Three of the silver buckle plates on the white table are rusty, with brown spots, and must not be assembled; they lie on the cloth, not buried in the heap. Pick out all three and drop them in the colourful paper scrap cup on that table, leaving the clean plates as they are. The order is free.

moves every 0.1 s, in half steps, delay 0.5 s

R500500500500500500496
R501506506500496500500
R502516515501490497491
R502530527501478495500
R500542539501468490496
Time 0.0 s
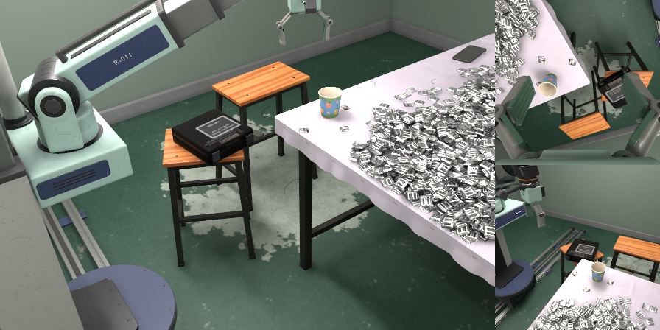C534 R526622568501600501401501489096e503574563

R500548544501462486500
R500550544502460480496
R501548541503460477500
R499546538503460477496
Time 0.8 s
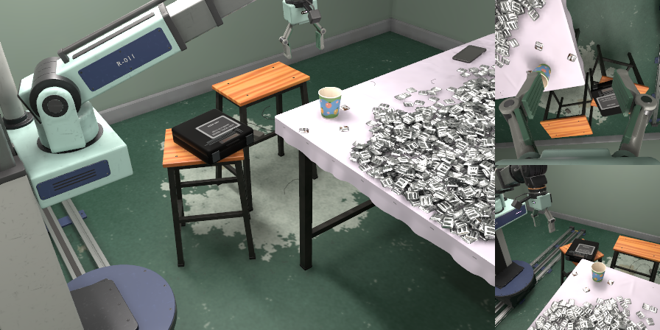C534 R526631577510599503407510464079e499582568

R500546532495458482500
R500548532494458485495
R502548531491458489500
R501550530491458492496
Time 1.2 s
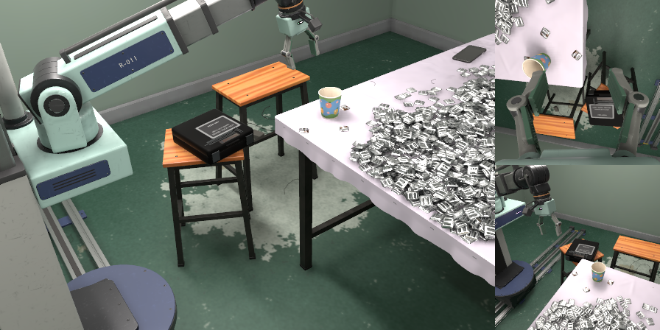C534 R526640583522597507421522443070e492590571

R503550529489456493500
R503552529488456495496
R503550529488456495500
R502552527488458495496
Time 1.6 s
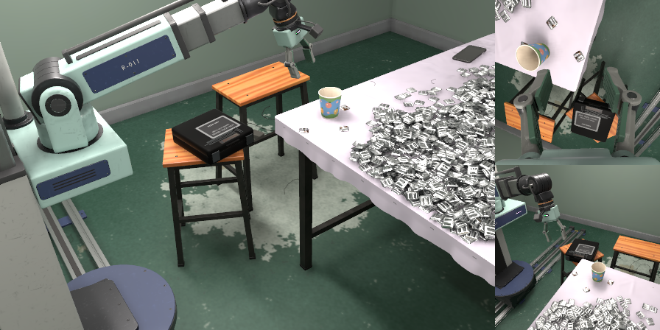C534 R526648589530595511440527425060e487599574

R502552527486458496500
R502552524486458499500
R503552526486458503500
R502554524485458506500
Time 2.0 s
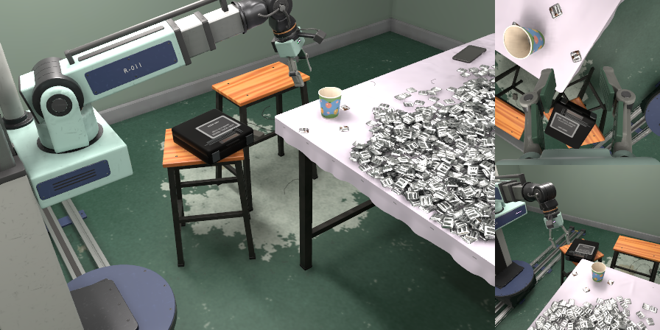C534 R527657594530594512463523410052e486607577

R502554524484458509500
R503556521485458511500
R503556521485458511500
R504558519486460512500
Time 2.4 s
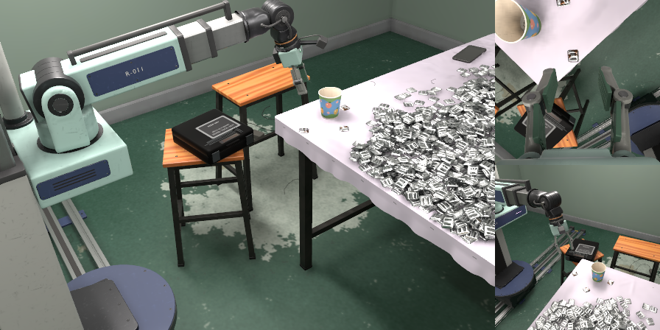C534 R527666598529595512488516402048e487614581

R504560519486460512500
R503562517486460515500
R504566519488458516500
R503570517488460516500
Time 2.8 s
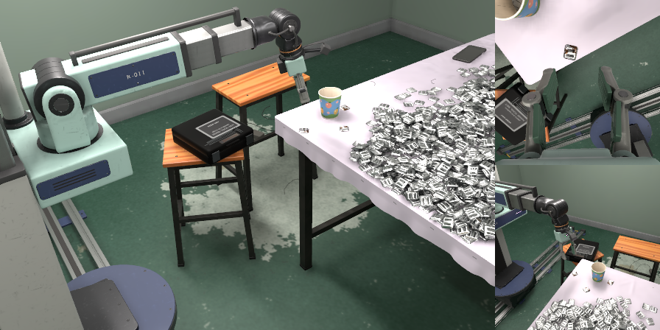C534 R528675602521597510512507401048e492621586

R503570514490462515500
R501566511492468514500
R502554508494474510500
R500542504497482506500
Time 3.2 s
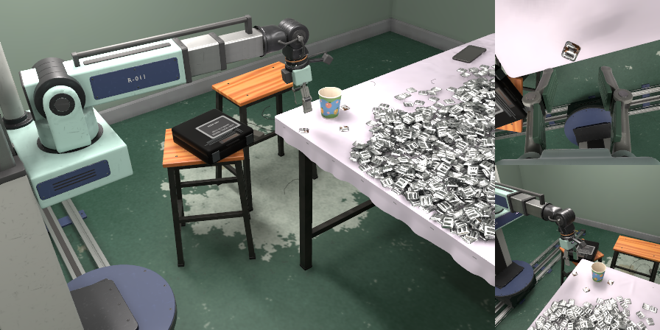C534 R528686606512599505536501407048e498628591

R500526504499488503500
hold
hold
hold
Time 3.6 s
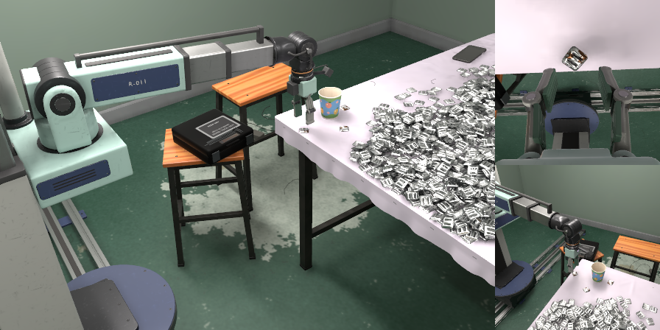C534 R529698608502600501555500417048e504638596

R500502500
R500516500500502500500
R499528503
R499528503
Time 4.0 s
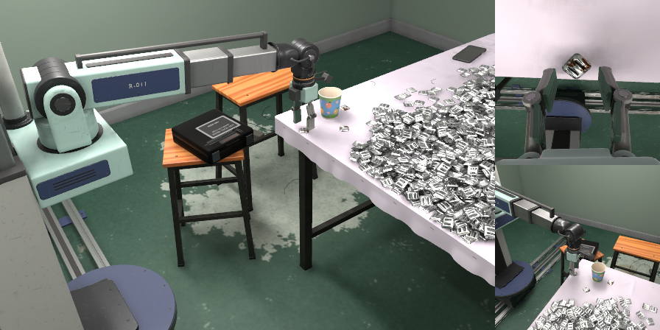C534 R529703609500600500561500421048e506643598

R501518502
hold
R500504500
hold
R500500500500500500482
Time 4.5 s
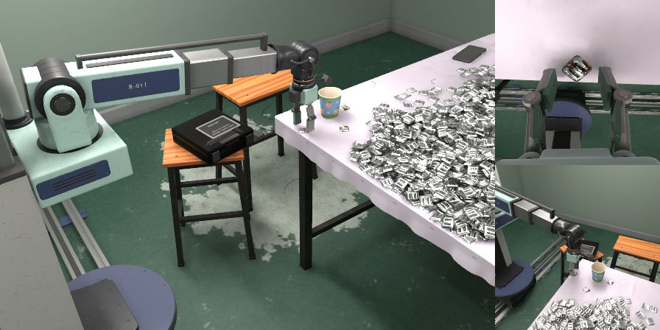C534 R529705609500600500561500420048e506645598

R500500500
hold
hold
hold
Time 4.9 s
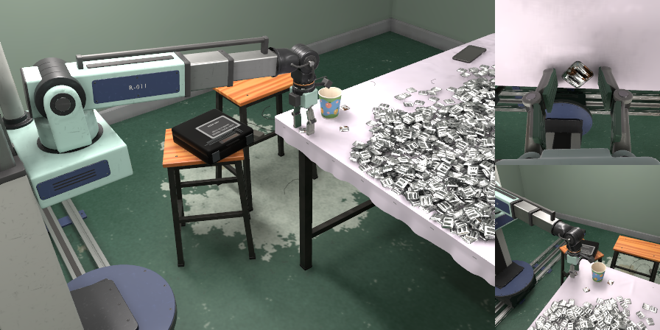C534 R529707609500600500560500420048e506647598

R500502500500500500495
hold
hold
R508488507500502500500
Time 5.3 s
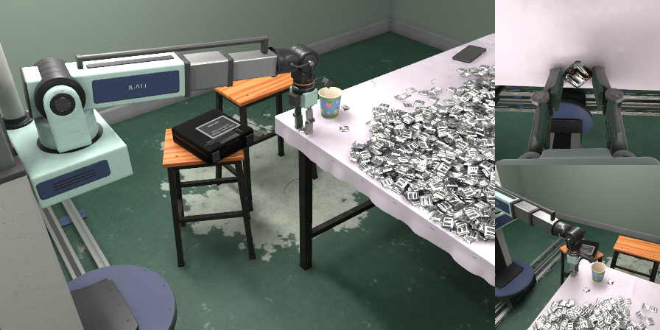C534 R529707609500600500560500420034e506647598

R519470512501506497500
R527452519503518494500
R530440520506530490500
R521450516507528492500
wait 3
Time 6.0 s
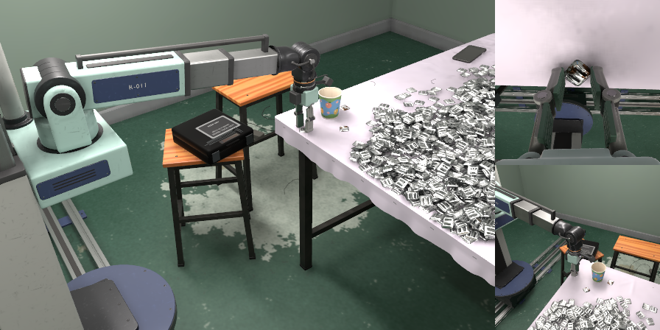C534 R530705610500600500559500420029e507645599

hold
R498496497500494500519
R495494491498486501500
R491496484498474501500
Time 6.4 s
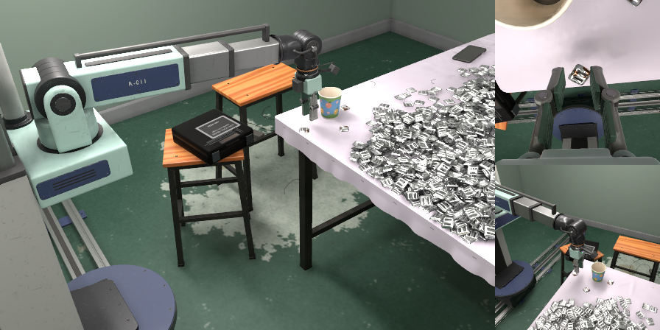C534 R534697613505600503547500412029e508638600

R491502480497464502500
R490506478497458502500
R491508480497456502500
R490510483497456502500
R490512483497456502500
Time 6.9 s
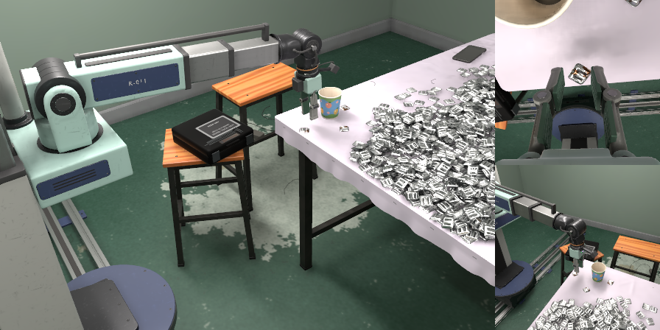C534 R533696612505600503549500413039e508638599

R491512484497456502500
R491512484498456501500
R492512486498456501500
R492514486498456501500
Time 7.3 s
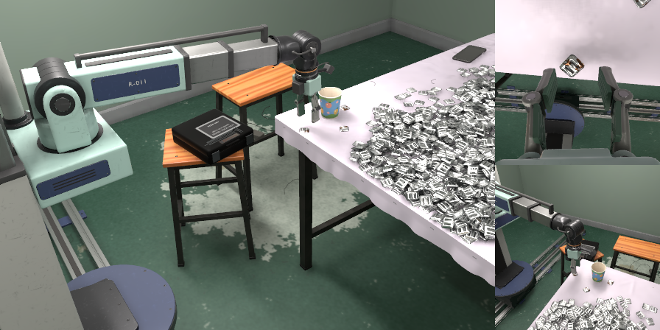C534 R532697609503600502568499427048e507638597

R494518485497456502500
R494520485497458502500
R496520489499462503500
R495518491499468503500
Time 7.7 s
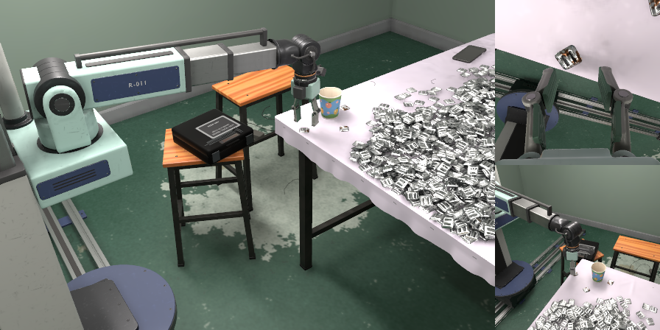C534 R530699606502600501585499447048e506640595

R497514495500476500500
R498512497500484500500
hold
R500504500500496500500
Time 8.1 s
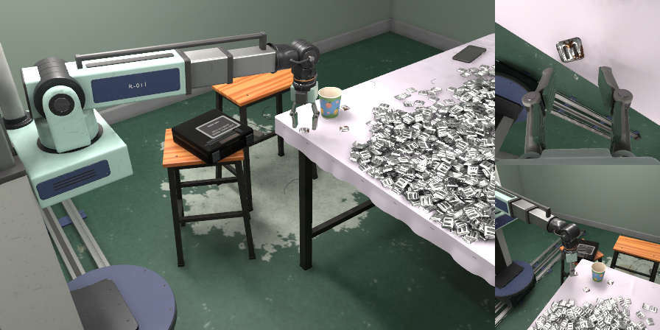C534 R529702603501600500596499471048e506642593

hold
hold
hold
R500500500500500500460
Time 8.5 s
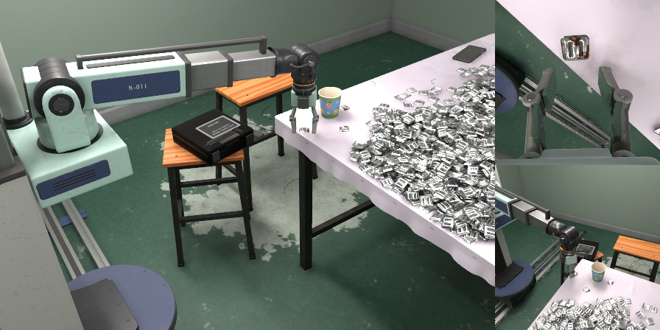C534 R528704602500600500599500487048e506645592

R499502498500500500460
R499506498500502500460
R499508498500502500473
R500510500
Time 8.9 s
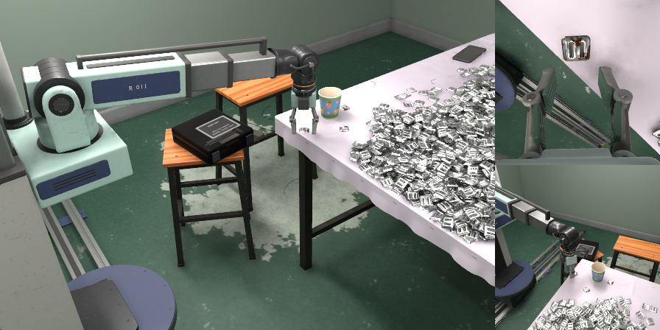C534 R528705602500600500599500489048e506645592

R500510500
R502506503500498500500
R503504510500494500500
R505500518500482500500
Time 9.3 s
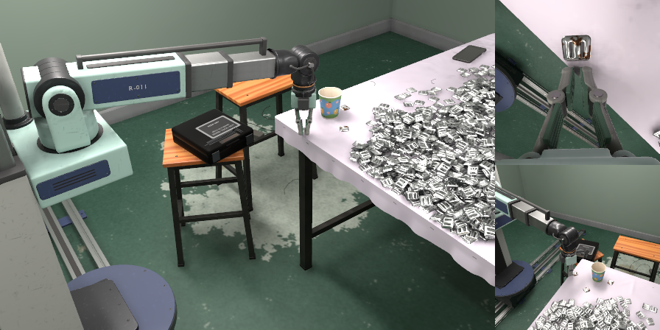C534 R528705602500600500599500489002e505645592

R508500526500470500500
R507500533500460500500
R506500538500458500500
R503500545500458500500
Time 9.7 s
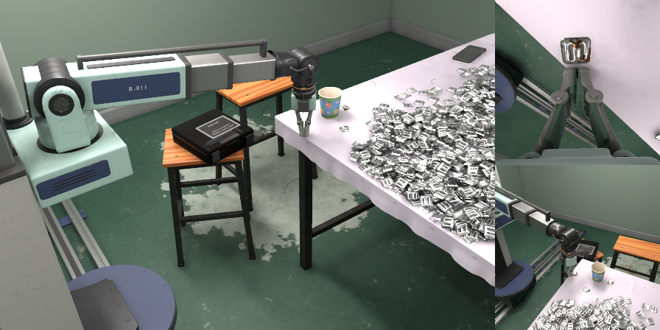C534 R528707602500600500599500489002e506647592

R498500552500458500500
R494500559500460500500
R489502562500464500500
R485500562500470500500
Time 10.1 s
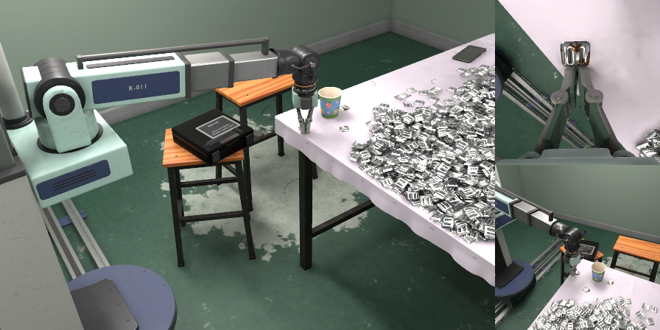C534 R530707607500600500600500507002e507647595

R480500562500474500500
R477500561500476500500
R476500558500478500500
R476500551500482500500
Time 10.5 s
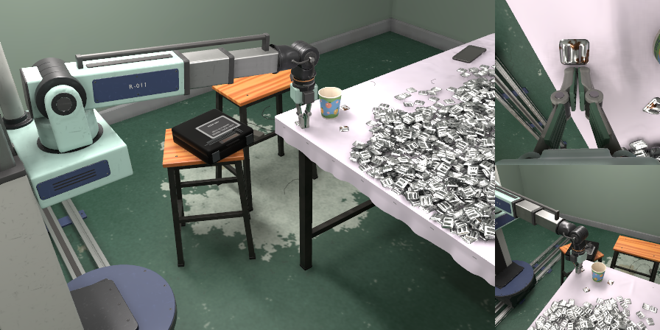C534 R529707616500600500595500531002e507647603

R480500541501486502500
R482500533
R486500524502494499500
R489500518
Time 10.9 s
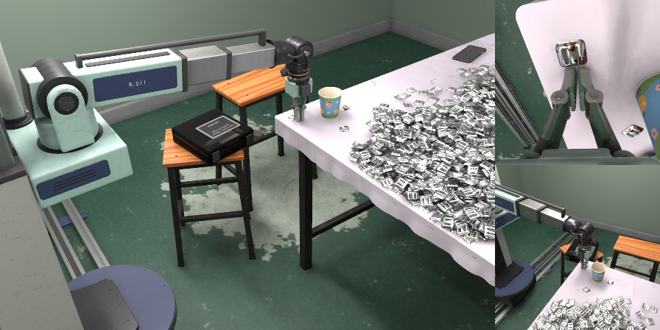C534 R526707627500600499589500546002e505647613

R493500511
hold
hold
R500494500
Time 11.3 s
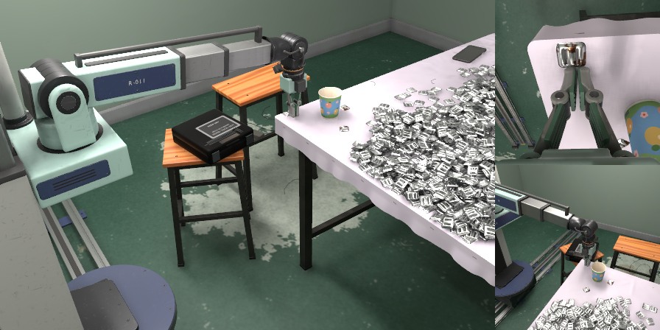C534 R522707634500600500585501553002e502647619

R500486500501500502540
R497480506501500502540
R491480517500500500540
R479486533500500500539
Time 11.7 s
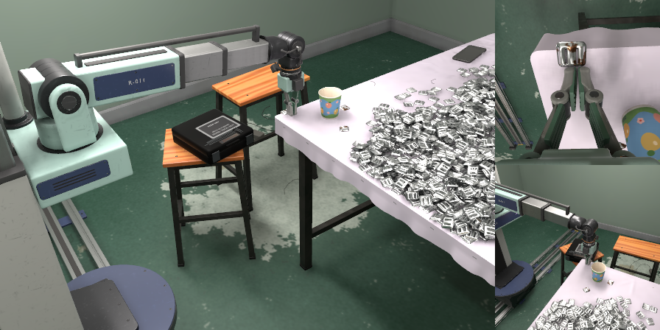C534 R521707635501600500584499554002e500647621

R472492544
R470502545
R475510537
R485510522
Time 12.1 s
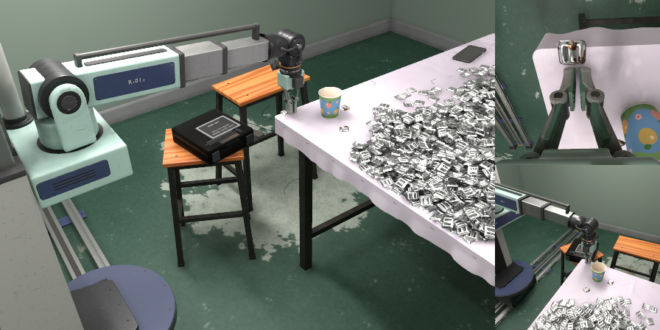C534 R521704636500600501584500554011e500645621

R493506511
hold
hold
hold
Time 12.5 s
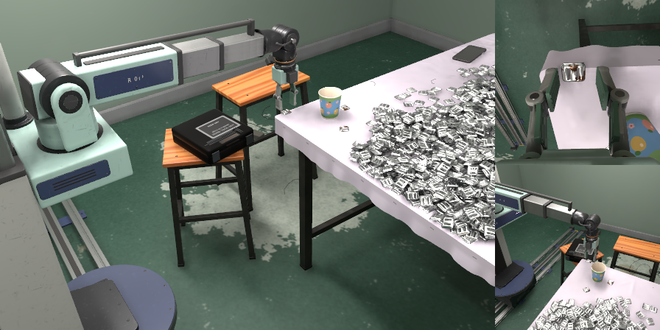C534 R516703643500600500584500554043e497644627

R499500498
R495502496
R493504495
R495508496
R496510498
R499510498
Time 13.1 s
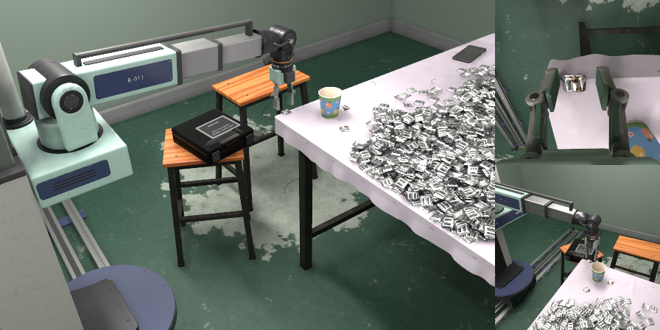C534 R515704645500600500584500554043e495645629

R500510500
R500512500
R500512500
R500512500
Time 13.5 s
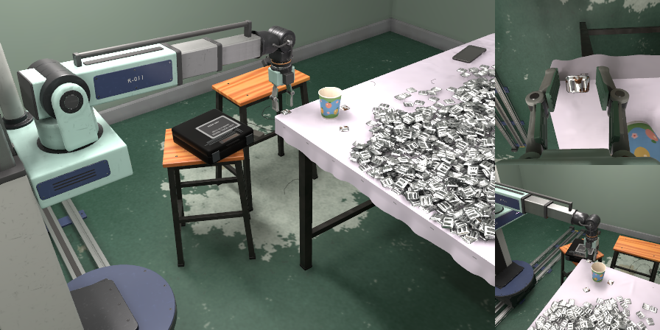C534 R514705644500600500584500554043e495646629

R502508499
R502504496
R503502494
R503500494
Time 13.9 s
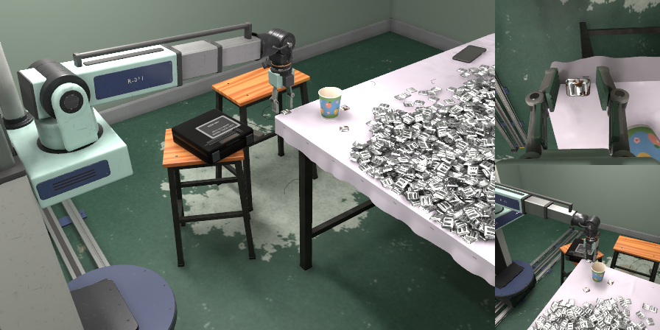C534 R514707644500600501584500554043e494647628

R500500500
hold
hold
hold
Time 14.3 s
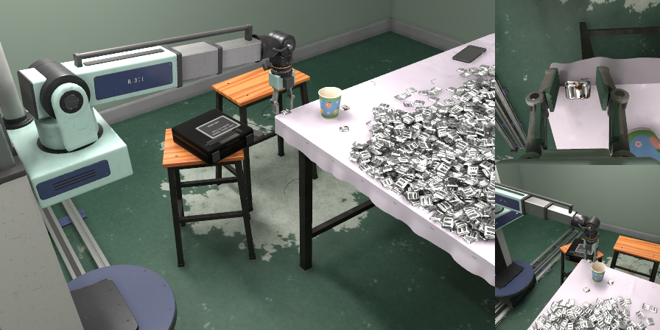C534 R514709644500600501584500554043e495648628

hold
hold
R500500500500500500490
R500500500498500501490
R500500500498500501490
R498500501500500500488
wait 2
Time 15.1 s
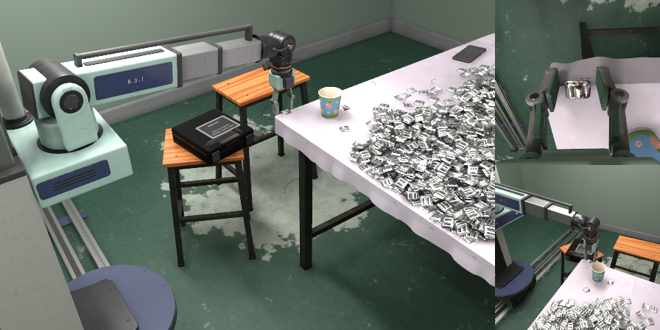C534 R514708644500600501584500554043e495648628

hold
hold
R500502500500500500495
hold
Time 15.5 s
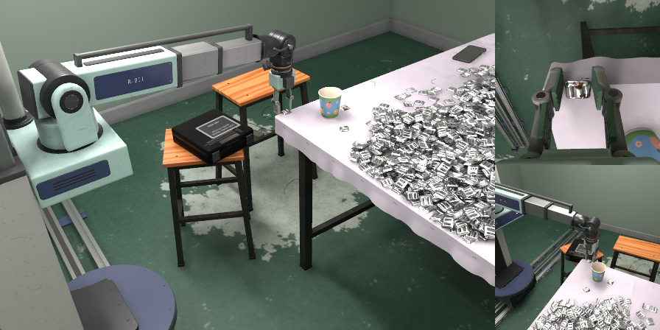C534 R514708644500600500584500554033e495648629

hold
R500492500
R502482499
R507480492
R512482481
R520478470
R526466464501498497500
R532450463504488491500
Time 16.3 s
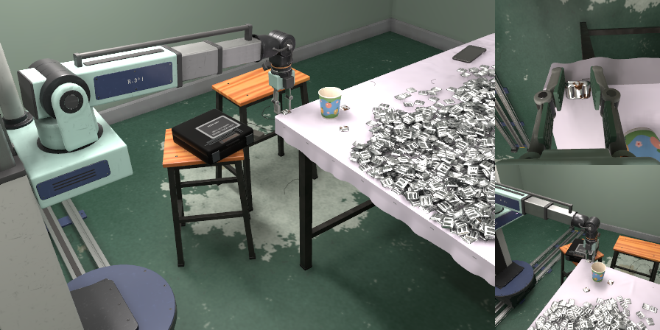C534 R514708644500600500584500554030e495648628

R536440466506476487500
R537438472509466483500
R537440481508464482500
R537446488505464481500
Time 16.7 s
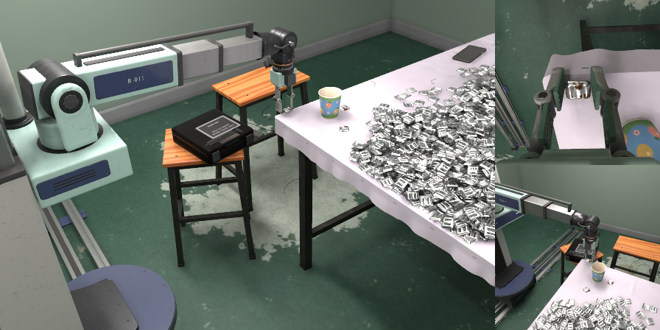C534 R516705641500600500584500554030e496645626

R537450493505464481500
R541458495504462479500
R546462496502462480500
R554470497501464478500
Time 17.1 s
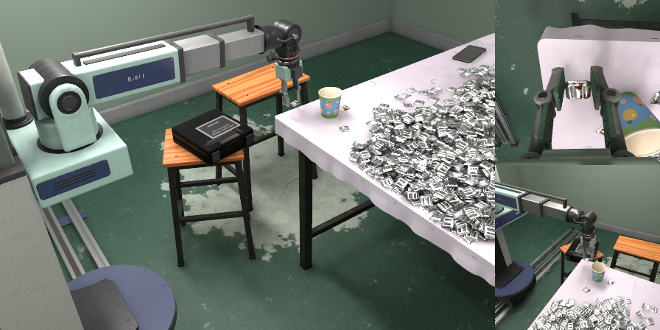C534 R522695636506600504577493563030e498637619

R558478497501466478500
R562490495500468479500
R562498492499472482500
R554504490498478485500
